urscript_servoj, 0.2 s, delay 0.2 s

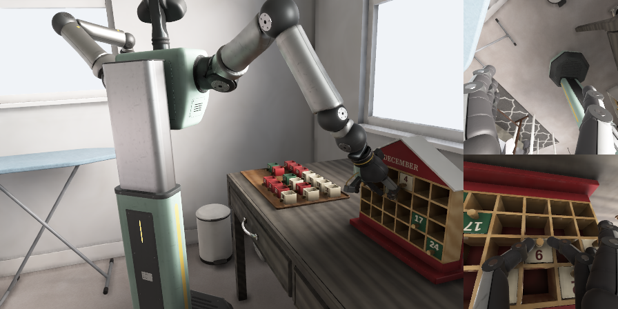R joints 53 136 -135 99 23 12 12, 7 -762 946, 47 -39 -79, 63 78 -1, 18, tips 0 -19 145, 23 87 141, 0 17 147, -23 79 144. L joints 8 132 0 125 -70 39 -141, 358 430 1197, 0 0 -100, 0 -100 0, 126, tips 0 76 145, 23 -74 147, 0 -74 147, -23 -74 147. Torso joints 796. Base. Camera -964 -727 1303, 88 41 -24, 41 -91 -5
servoj([0.9213, 2.3763, -2.3528, 1.7332, 0.3931, 0.2015, 0.2137]) # right
rq_move(218) # right
set_thumb([0.000, -0.019, 0.145]) # right
set_index([0.023, 0.087, 0.141]) # right
set_middle([0.000, 0.017, 0.147]) # right
set_ring([-0.023, 0.079, 0.144]) # right
servoj([0.1338, 2.3060, 0.0041, 2.1779, -1.2218, 0.6753, -2.4608]) # left
rq_move(0) # left
set_thumb([0.000, 0.076, 0.145]) # left
set_index([0.023, -0.074, 0.147]) # left
set_middle([0.000, -0.074, 0.147]) # left
set_ring([-0.023, -0.074, 0.147]) # left
set_torso([0.796])
set_base([0.000, 0.000, 0.0000])

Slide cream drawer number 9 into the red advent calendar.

servoj([0.8574, 2.3975, -2.3476, 1.8828, 0.3713, 0.1101, 0.1908]) # right
rq_move(195) # right
set_thumb([0.000, -0.024, 0.146]) # right
set_index([0.023, 0.100, 0.131]) # right
set_middle([0.000, 0.022, 0.147]) # right
set_ring([-0.023, 0.099, 0.132]) # right
servoj([0.1301, 2.3066, 0.0060, 2.1763, -1.2209, 0.6752, -2.4602]) # left
set_base([0.000, 0.000, 0.0005])
